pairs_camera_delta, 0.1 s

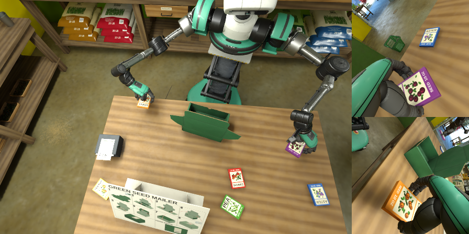R -184 -104 1020, -2 64 77, 98 15 -11, 65, tips 15 9 124, 24 89 126, 7 89 125, -10 43 56, -22 41 51. L 611 146 879, 4 40 91, -79 -54 28, 65, tips 15 -5 125, 24 -85 126, 7 -85 126, -10 -42 56, -22 -42 51. Base. Camera 1778, -4 -41 -91

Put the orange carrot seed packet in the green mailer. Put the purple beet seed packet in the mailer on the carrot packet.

R: position x=-1 y=-6 z=-12 rotation rx=+0.1 ry=+0.1 rz=+0.0 grip=-15 thumb thumb_x=+1 thumb_y=+11 thumb_z=+0 index index_x=+0 index_y=-3 index_z=+0 middle middle_x=+0 middle_y=-9 middle_z=-1 ring ring_x=+0 ring_y=-1 ring_z=+0 little little_x=+1 little_y=-1 little_z=+1 | L: position x=-1 y=-5 z=-11 rotation rx=+0.2 ry=+0.1 rz=+0.0 grip=-15 thumb thumb_x=+0 thumb_y=-12 thumb_z=+0 index index_x=-1 index_y=+6 index_z=+0 middle middle_x=+0 middle_y=+6 middle_z=-1 ring ring_x=+0 ring_y=+1 ring_z=+1 little little_x=+1 little_y=+1 little_z=+0 | base forward=+0 left=+0 turn_left=+0.0
